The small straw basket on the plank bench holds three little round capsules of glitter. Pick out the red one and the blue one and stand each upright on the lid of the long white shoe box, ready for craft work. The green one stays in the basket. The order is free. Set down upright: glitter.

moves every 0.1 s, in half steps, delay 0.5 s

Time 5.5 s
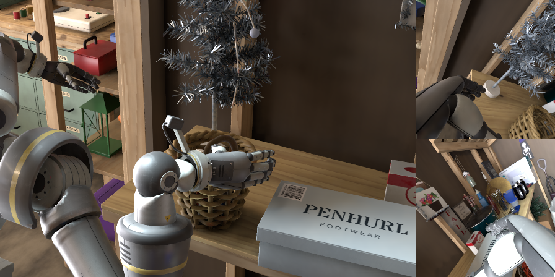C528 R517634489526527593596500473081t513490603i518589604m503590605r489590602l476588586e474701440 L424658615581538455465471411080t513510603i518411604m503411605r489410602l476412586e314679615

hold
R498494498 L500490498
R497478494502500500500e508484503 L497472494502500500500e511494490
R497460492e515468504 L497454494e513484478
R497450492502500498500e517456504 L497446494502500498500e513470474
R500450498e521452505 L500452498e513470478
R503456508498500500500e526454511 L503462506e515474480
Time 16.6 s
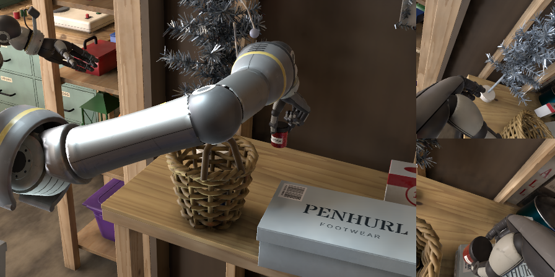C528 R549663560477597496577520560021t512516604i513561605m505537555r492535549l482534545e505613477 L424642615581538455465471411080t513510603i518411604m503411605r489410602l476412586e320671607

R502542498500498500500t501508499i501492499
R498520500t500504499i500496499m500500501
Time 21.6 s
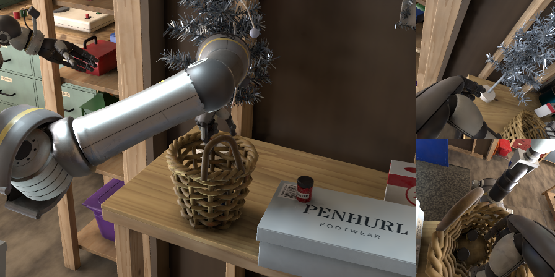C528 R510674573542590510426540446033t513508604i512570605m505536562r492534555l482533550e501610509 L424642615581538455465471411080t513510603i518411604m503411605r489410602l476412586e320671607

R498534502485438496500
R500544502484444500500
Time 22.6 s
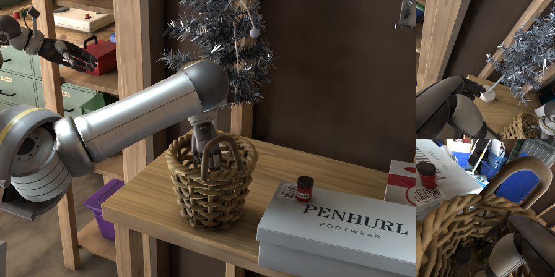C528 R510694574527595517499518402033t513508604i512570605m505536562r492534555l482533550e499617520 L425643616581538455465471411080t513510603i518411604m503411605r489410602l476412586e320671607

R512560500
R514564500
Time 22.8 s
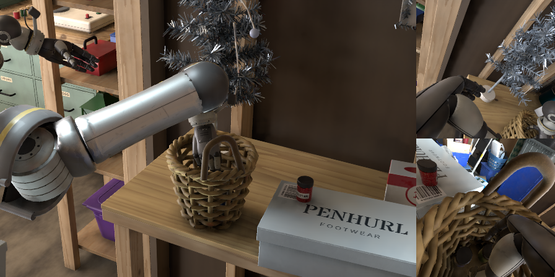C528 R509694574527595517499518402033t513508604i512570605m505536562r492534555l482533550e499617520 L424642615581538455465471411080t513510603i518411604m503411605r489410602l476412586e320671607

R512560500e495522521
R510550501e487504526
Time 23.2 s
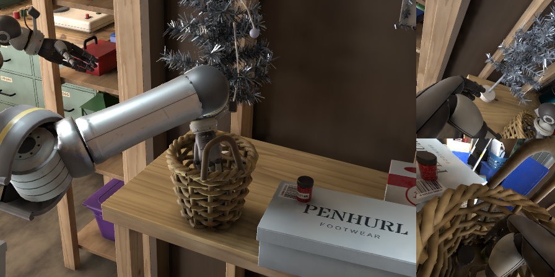C528 R511702574527595517499518402033t513508604i512570605m505536562r492534555l482533550e500621522 L425643615581538455465471411080t513510603i518411604m503411605r489410602l476412586e320671607

R506516499e492498513
R502504500
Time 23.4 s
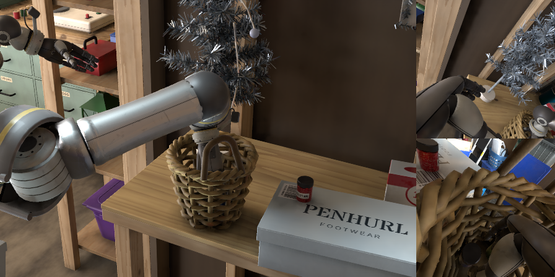C528 R513710574527595517499518402033t513508604i512570605m505536562r492534555l482533550e499624524 L425642615581538455465471411080t513510603i518411604m503411605r489410602l476412586e320671607

hold
hold
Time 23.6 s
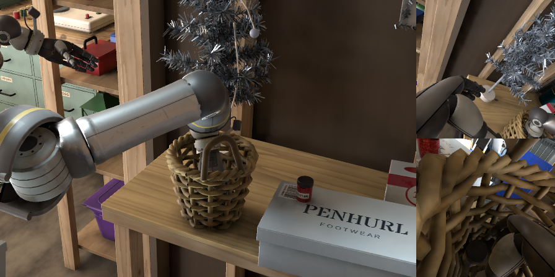C528 R514713574527595517499518402033t513508604i512570605m505536562r492534555l482533550e498623528 L424643615581538455465471411080t513510603i518411604m503411605r489410602l476412586e320671608

Rt500502500i500498500
Rt500506500i500494500
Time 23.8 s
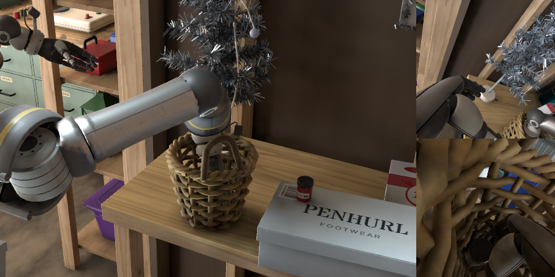C528 R514715574527595517499518402033t513508604i512570605m505536562r492534555l482533550e497623529 L425642615581538455465471411080t513510603i518411604m503411605r489410602l476412586e320671607

hold
Rt500505500i500495500
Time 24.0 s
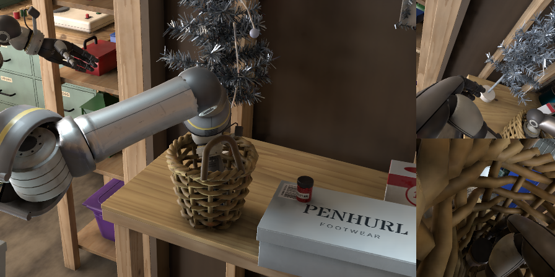C528 R514715574527595517499518402033t513508604i512570605m505536562r492534555l482533550e497623529 L424642615581538455465471411080t513510603i518411604m503411605r489410602l476412586e320671607

Rt500504500i500495500
Rt500504500
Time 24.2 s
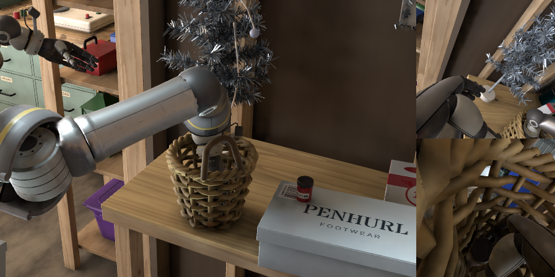C528 R514715574527595517499518402032t513509604i512570605m505536562r492534555l482533550e497623529 L425643615581538455465471411080t513510603i518411604m503411605r489410602l476412586e320671607

Ri500496500
Rt500501500i501499500
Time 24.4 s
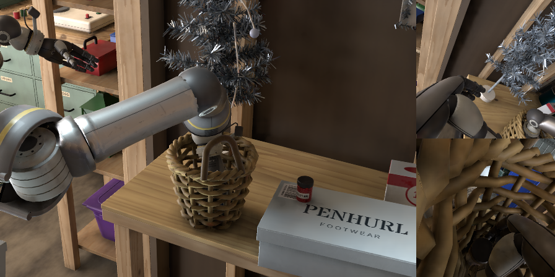C528 R514715574527595517499518402025t513513604i512565605m505536562r492534555l482533550e497623529 L424642615581538455465471411080t513510603i518411604m503411605r489410602l476412586e320671607

Rt500505499i501494499m500500499r500500499l500500499
Rt500510498i501490498m500500497r500500497l501500498
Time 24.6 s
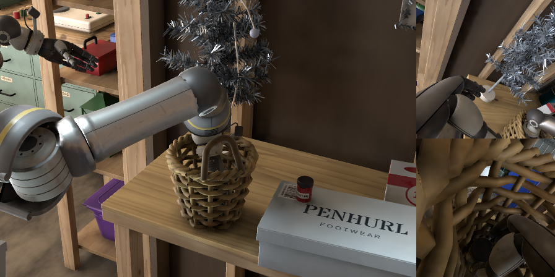C528 R514715574527595517499518402023t513515604i512563605m505536562r492534555l482533550e497623529 L424642615581538455465471411080t513510603i518411604m503411605r489410602l476412586e320671607

Rt501511498i501489498
Rt501512498i501488498m500500497l501500498
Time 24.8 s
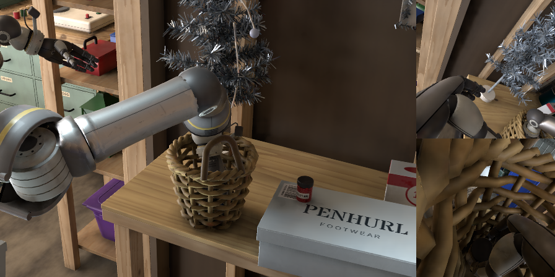C528 R514715574527595517499518402022t513515604i512562605m505536562r492534555l482533550e497623529 L424642615581538455465471411080t513510603i518411604m503411605r489410602l476412586e320671607

Rm500500497r499500498l500500498
Rr499500498
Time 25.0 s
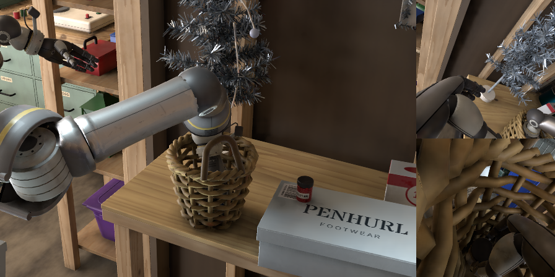C528 R514715574527595517499518402021t513516604i513562605m505536562r492534555l482533549e497623529 L424642615581538455465471411080t513510603i518411604m503411605r489410602l476412586e320671607

Rm500500497r500500498l500500498
R498498500
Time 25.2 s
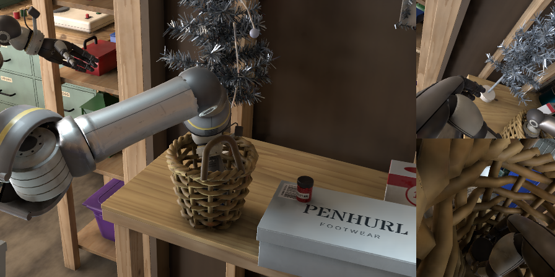C528 R514715574527595517499518402020t513517604i513561605m505536560r492534553l483533548e497623529 L424642615581538455465471411080t513510603i518411604m503411605r489410602l476412586e320671607

R494482499m500500497r500500498l500501498e505494489
R488458500e511490476
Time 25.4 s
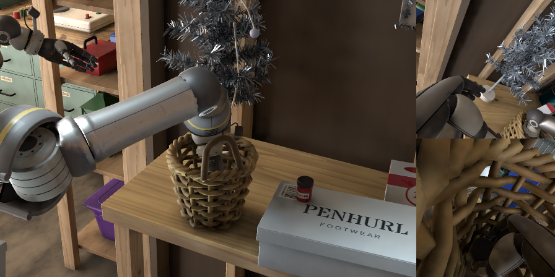C528 R514715574527595517499518402019t513517604i512561605m505536558r492534552l482533547e497623529 L424642615581538455465471411080t513510603i518411604m503411605r489410602l476412586e320671607

R484430500e506468473
R482408501t502512498i502488498m500501499r500501498l500501499
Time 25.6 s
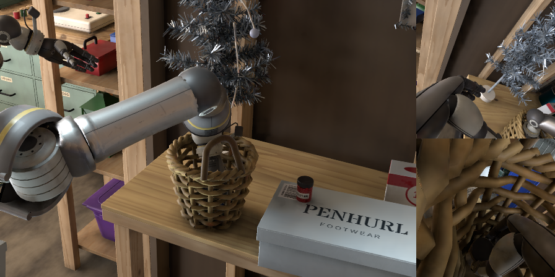C528 R514715574527595517499518402019t513517604i512561605m505536556r492534551l482533546e497623529 L424642615581538455465471411080t513510603i518411604m503411605r489410602l476412586e320671607

R480394501500502500500
R482388499500504502500
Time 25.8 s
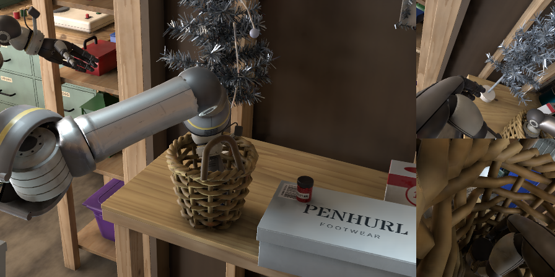C528 R514714574527595517499518402019t513517604i512561605m505536555r492534550l482533545e497623528 L425643615581538455465471411080t513510603i518411604m503411605r489410602l476412586e320671607

R491384495500510500500
R501380494498516500500
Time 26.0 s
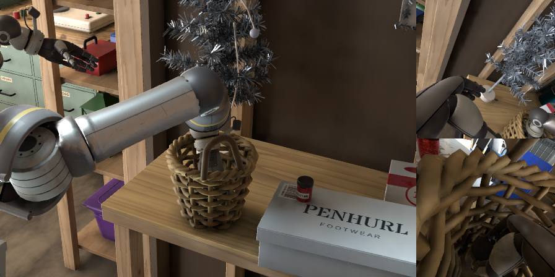C528 R512704574527595518499519402019t513517604i512560605m505536554r492534549l482534544e498620525 L425643615581538455465471411080t513510603i518411604m503411605r489410602l476412586e320671607

R505378491498520500500
R509378489498522500500
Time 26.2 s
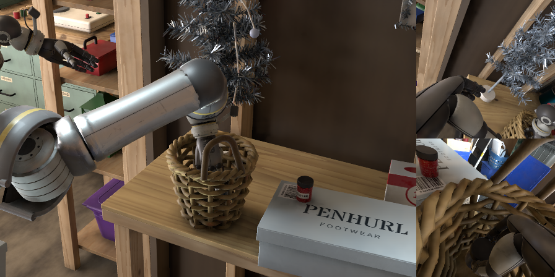C528 R510695574527595518499519402019t513517604i513560605m505537553r492535548l482535544e497613522 L424642616581538455465471411080t513510603i518411604m503411605r489410602l476412586e320671608

R523384475500524500500
R539396460500524500500
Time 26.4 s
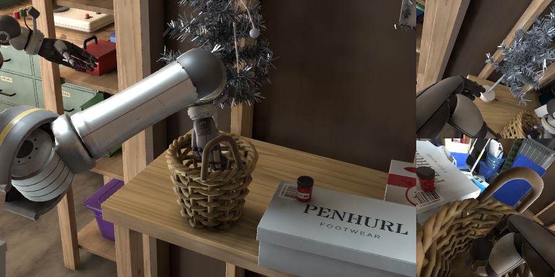C528 R509679573528595517494519402019t514517604i513561606m505537553r492535547l482535543e496608519 L424642615581538455465471411080t513510603i518411604m503411605r489410602l476412586e320671608

R562428441498526500500
R579460426498524500500e513496450
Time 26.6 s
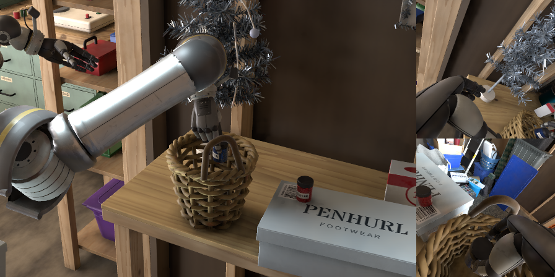C528 R509666572528595514486518403019t514517604i513560606m505537553r492535547l482535543e495603516 L424643615581538455465471411080t513510603i518411604m503411605r489410602l476412586e320671608

R587486417498522500500e519506445
R587502415500522500500e521516447
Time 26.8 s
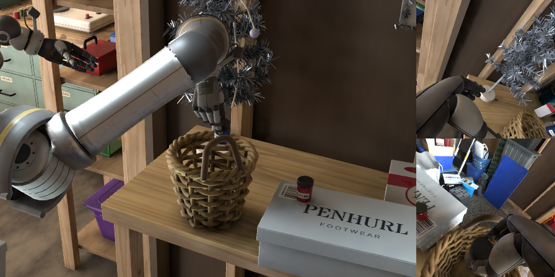C528 R511657570529595512480518404019t514517604i513560606m505537553r492535547l482535543e494598513 L424642615581538455465471411080t513510603i518411604m503411605r489410602l476412586e320671608

R585526417498524500500
R581550426498524498500
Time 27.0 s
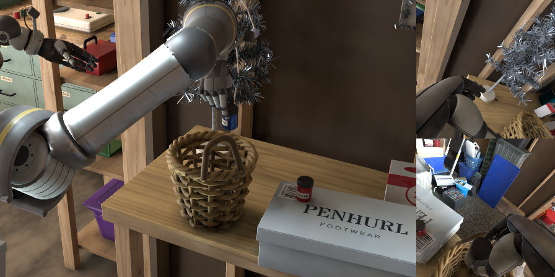C528 R517648564530595509471518406019t514517604i513560606m505537553r492535547l482535543e494597508 L424642615581538455465471411080t513510603i518411604m503411605r489410602l476412586e320671608

R566578440498524498500
R550598453500522500500
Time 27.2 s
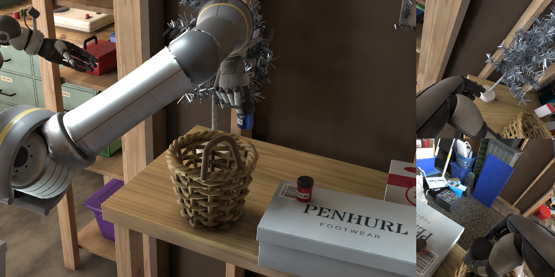C528 R527646555530595506463518409019t514517604i513560606m505537553r492535547l482535543e496597502 L425642615581538455465471411080t513510603i518411604m503411605r489410602l476412586e320671607

R539610464500522500500
R532614471500520498500
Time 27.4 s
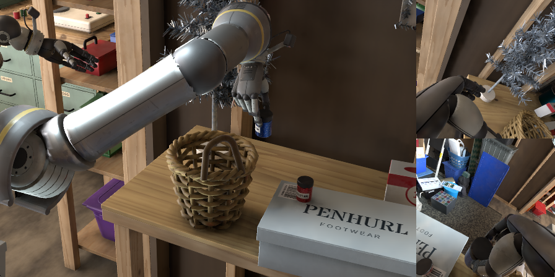C528 R536648546530595503455517412019t514517604i513560606m505537553r492535547l482535543e499600497 L424643615581538455465471411080t513510603i518411604m503411605r489410602l476412586e320671608

R522606481500514498500
R511590490500508500500
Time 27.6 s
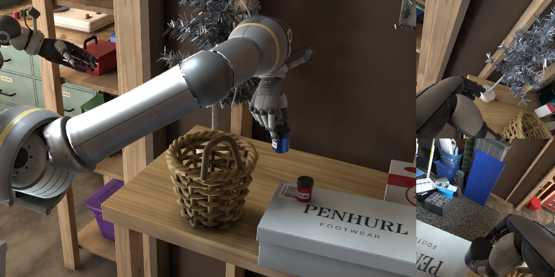C528 R543656539531595500447517417019t514517604i513560606m505537553r492535547l482535543e502605495 L425642615581538455465471411080t513510603i518411604m503411605r489410602l476412586e320671608

R503564495
R500540500
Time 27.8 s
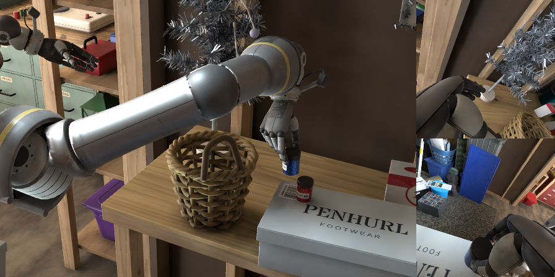C528 R549671534530595497439517422019t514517604i513561606m505537553r492535547l482535543e504610494 L424642615581538455465471411080t513510603i518411604m503411605r489410602l476412586e320671608

R498518500
hold
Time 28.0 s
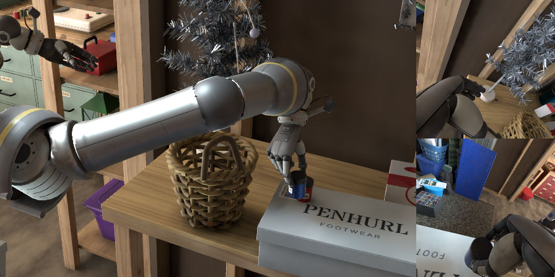C528 R551680533531595495436517425019t514517604i513561606m505537553r492535547l482535543e506616495 L425643615581538455465471411080t513510603i518411604m503411605r489410602l476412586e320671608

hold
hold
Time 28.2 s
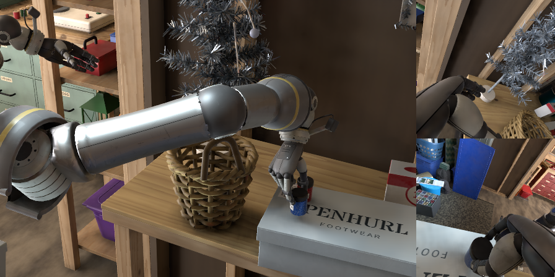C528 R551688532530595495435517426019t514517604i513561606m505537553r492535547l482535543e507619496 L425642615581538455465471411080t513510603i518411604m503411605r489410602l476412586e320671608

Rt500506499i500494499r500501500
Rt500501500i500500501r500500499
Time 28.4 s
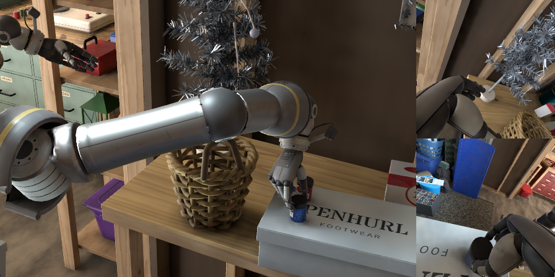C528 R551689532530595495435517426019t514517604i513560605m505537553r492535547l482535543e507620496 L424642615581538455465471411080t513510603i518411604m503411605r489410602l476412586e320671608

Rt500499500i500501500r500499500
Rr500499500
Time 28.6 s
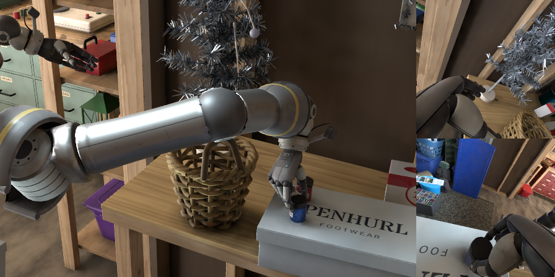C528 R551689532531595495435517426020t514517605i513560605m505537553r492535547l482535543e507620496 L424642615581538455465471411080t513510603i518411604m503411605r489410602l476412586e320671608

Ri500501500
Rt500499500i500501500
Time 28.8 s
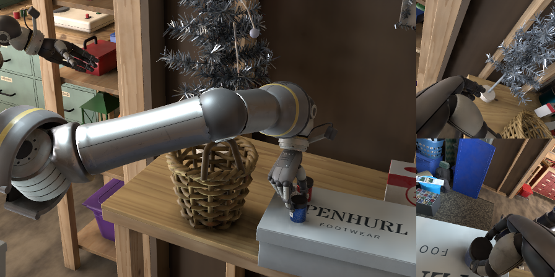C528 R551689532530595495435517426020t514516605i513560605m505537553r492535547l482535543e507620496 L424643615581538455465471411080t513510603i518411604m503411605r489410602l476412586e320671608

Rt500496500i500506500
Rt499491500i500509500m500499504r500500503l501498502
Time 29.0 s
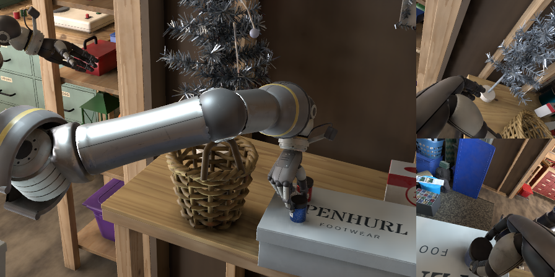C528 R551690532530595495435517426022t514515605i513561606m505537553r492534547l482535543e507620496 L424643615581538455465471411080t513510603i518411604m503411605r489410602l476412586e320671608

Ri500509500m500499506r500499503l501498503
Rt499495500m500499506r500500506l500499505
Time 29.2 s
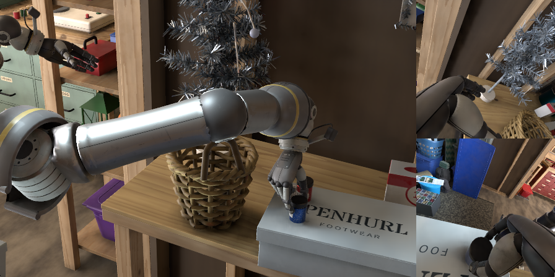C528 R551690532530595495435517426023t514514605i513562606m505537553r492534547l482535543e507620496 L424642615581538455465471411080t513510603i518411604m503411605r489410602l476412586e320671608

Rt499499500m500500505r500500504
Rr500500503l500500503
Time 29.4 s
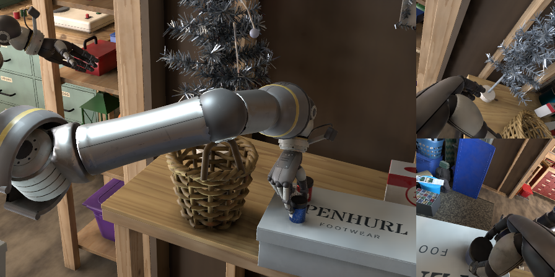C528 R551690532530595495435517426025t514513605i513563606m505537553r492534547l482535543e507620496 L424642615581538455465471411080t513510603i518411604m503411605r489410602l476412586e320671608

R500486500m500500502r500500502
R500462500
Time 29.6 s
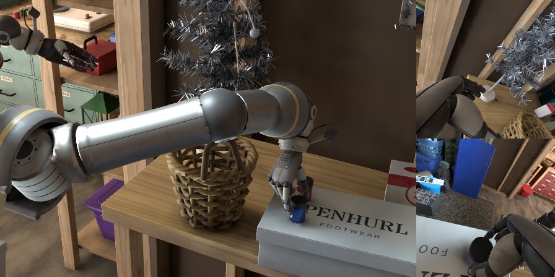C528 R551690532530595495435517426034t513507605i513571606m505536558r492534550l482533546e507620496 L424642615581538455465471411080t513510603i518411604m503411605r489410602l476412586e320671608

R496434499501498494500m500500501r500500502l500500501
R488408498503496481500
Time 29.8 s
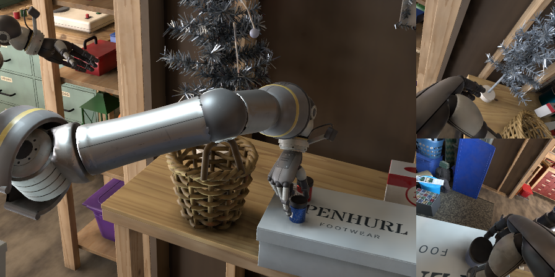C528 R551690532530595495435517426036t513506605i513572606m505536560r492534553l482533548e507620496 L424642615581538455465471411080t513510603i518411604m503411605r489410602l476412586e320671608

R473394494505490467500
R456388488508486454500
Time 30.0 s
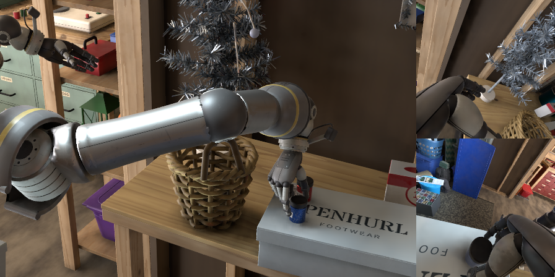C528 R551687532530595495435517426035t513506605i513572606m505536562r492534554l482533549e507619496 L425643615581538455465471411080t513510603i518411604m503411605r489410602l476412586e320671608

R435400483509482450500
R412420480509480450500e469464411
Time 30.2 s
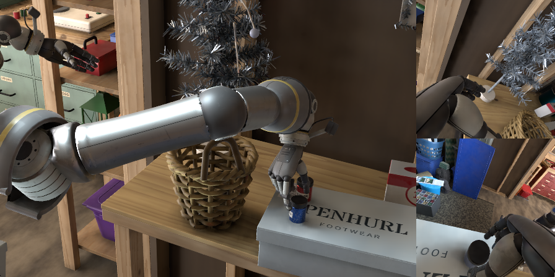C528 R551682532532595495436518426035t513507605i513572606m505536562r492534555l482533549e506616494 L425643615581538455465471411080t513510603i518411604m503411605r489410602l476412586e320671608

R408446481506482459500e461446435
R423466483504486471500e456438460
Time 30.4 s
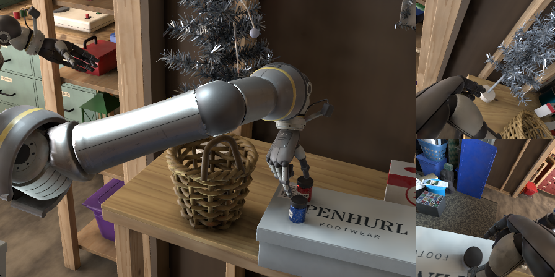C528 R548670531543590499441527424035t513507605i513572606m505536562r492534556l482533550e505611486 L425642615581538455465471411080t513510603i518411604m503411605r489410602l476412586e320671608

R450484487502492484500e467454480
R479496495e483478492
